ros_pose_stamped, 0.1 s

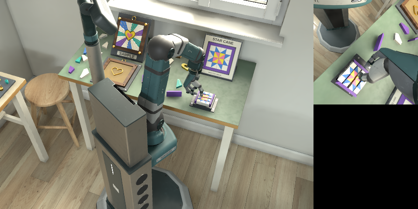R 405 45 828, 30 -52 -80, -39 69 -60, 3, tips 19 31 123, 18 58 108, 5 40 64. Base. Camera -520 -737 2108, 42 51 -75, 76 -64 0
pose: {position: {x: 0.4053, y: 0.0446, z: 0.8279}, orientation: {x: -0.243, y: 0.917, z: -0.307, w: 0.082}}
gripper: {position: 0.0025}
thumb: {thumb_x: 0.0192, thumb_y: 0.0315, thumb_z: 0.1234}
index: {index_x: 0.0183, index_y: 0.0578, index_z: 0.1080}
middle: {middle_x: 0.0054, middle_y: 0.0402, middle_z: 0.0637}
base: {forward: 0.0000, left: 0.0000, turn_left: 0.000}

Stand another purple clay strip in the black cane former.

pose: {position: {x: 0.4049, y: 0.0460, z: 0.8348}, orientation: {x: -0.243, y: 0.917, z: -0.307, w: 0.083}}
gripper: {position: 0.0027}
thumb: {thumb_x: 0.0182, thumb_y: 0.0315, thumb_z: 0.1234}
index: {index_x: 0.0183, index_y: 0.0578, index_z: 0.1075}
middle: {middle_x: 0.0056, middle_y: 0.0407, middle_z: 0.0642}
